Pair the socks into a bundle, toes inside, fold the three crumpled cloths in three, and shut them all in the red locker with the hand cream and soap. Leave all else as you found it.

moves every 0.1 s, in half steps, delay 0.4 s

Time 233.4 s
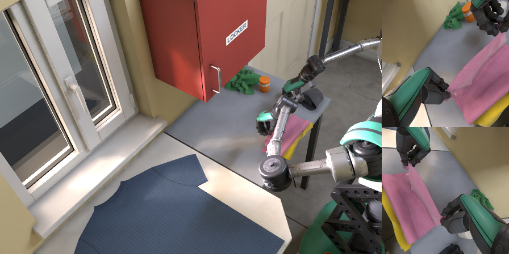C547 R583828577512599490403514519000t515543623i521555625m504554624r488550622l472552609e682764600 L550828537501598481564485425000t514460625i522449626m503451626r488453621l472452609e541776445

R527524479497500495500 L525524478495500495500
R526528481497500495500 L525530478497500495500
R524530480497500495500 L524530480497500495500
R520526484496500497500 L522526484497500495500
R515520489 L515520489
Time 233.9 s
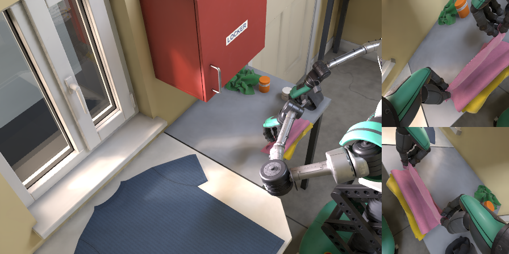C547 R590832571516598487403518519000t515543623i521555625m504554624r488550622l472552609e685766600 L557832531504597478564480425000t514460625i522449626m503451626r488453621l472452609e542777442

R509510494 L509510494
hold
L500500500
R500500500
hold
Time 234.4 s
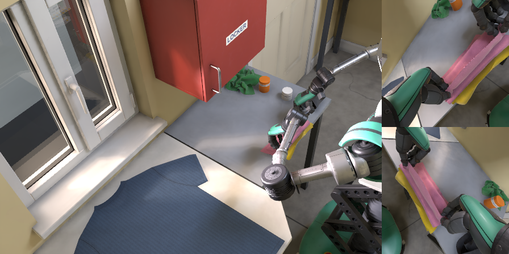C547 R595839567518597485404521518000t515543623i521555625m504554624r488550622l472552609e688768599 L562839527508597476563477426000t514460625i522449626m503451626r488453621l472452609e543781440

hold
R502500498504500503500 L502498498503500505500
R503500496508500510500e510496500 L505498497508500510500
R507500495513500517500 L506500493513500517500
R509500494518500522500 L507500493516500522500e501502486
R510500492520500524500 L510502492520500524500e503504486
R510500492521500527500 L510502492521500527500
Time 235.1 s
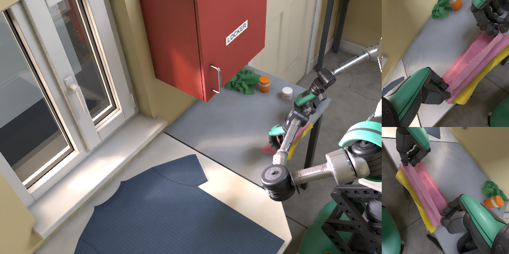C547 R595839566516598486404519519000t515543623i521555625m504554624r488550622l472552609e689768599 L563839527506597478563479425000t514460625i522449626m503451626r488453621l472452609e543781440

R510502492521500527500 L510502492521500527500
R510502492520500524500 L510502492520500524500
R507502495516500520500 L507502493516500520500
R505502497513500515500 L505500497511498515500
R502500498506500509500 L502500498507498507500
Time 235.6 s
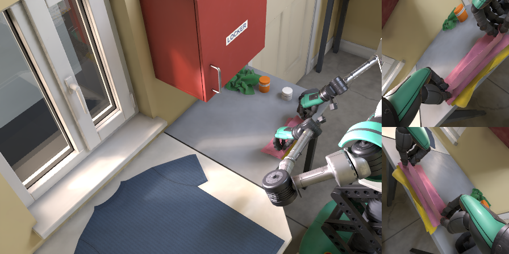C547 R597839565495600504402494520000t515543623i521555625m504554624r488550622l472552609e696770598 L564840526484599495565506424000t514460625i522449626m503451626r488453621l472452609e544782436

hold
hold
hold
hold
Ll500499500
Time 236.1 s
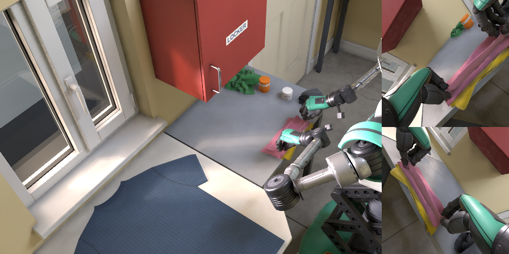C547 R598840565481597515404479519000t515543623i521555625m504554624r488550622l472552609e700773596 L565840525471596506563524426000t514460625i522449626m503451626r488453621l472452609e546786434

R502498498t500502499i500497499m500500501r500503500l500502500 L502498498t502489497i498506498m501502499r500499500l500498501
Rt500495501i500502500m500504501r500508500l500507500 L503498496t501498498i499499499m501495499r500493501l500494501
R504498499t500492502i500503501m500505501r500508500l499508500 L503498496t501498499i499500499m500497499r500495500l500495500
R505498497t500487501i500509500m500509500r500508499l499510500 L503498496t501504499i500492500m500492499r500492500l500493500
R505498497t500494501i500504500m500503500r500504500l500505500 L503498496t501499499i500492501m500497500r500498500l500497500
R505498497t500493500i500507500m500506500r500508500l500508500 L503498496t501505499i500489498m500493500r500493500l500493500
R505498497t500498500i500502500m500502500r500505501l501504500 L503498496t500501500i500498499m500499500r500497500l500497500
R504498499t500493500i500507500m500508500r500509500l501508500 L503498496t500507500i500496499m500494500r500492500l500493500
R504498499t500498500i500502500m500502500r500502500l500502500 L503498496t500503500i500499500m500497500r500496500
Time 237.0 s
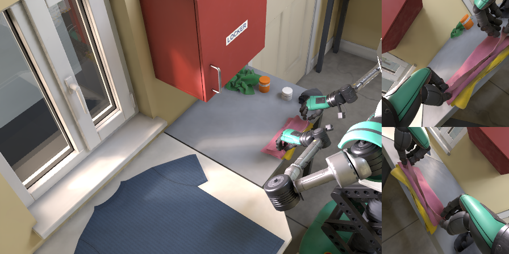C547 R598839564481597515404479519009t515535624i521559626m504559625r488558621l472560609e701773596 L566839524471596506563524426000t514462625i521448626m504447625r488447621l472446609e546786433

Rt500493500i500507500m500506500r500506500l500506500 L503498496t500508500i500493500m500491500r500491500l500492500
R502498498t500493500i500506500m500506500r500506500l500506500 Lt500512500i500489500m500488500r500489500l500488500
Ri500506500l500506500 Lt500512500i500489500m500489500r500489500
L500498500t500508500m500493500l500492500
hold
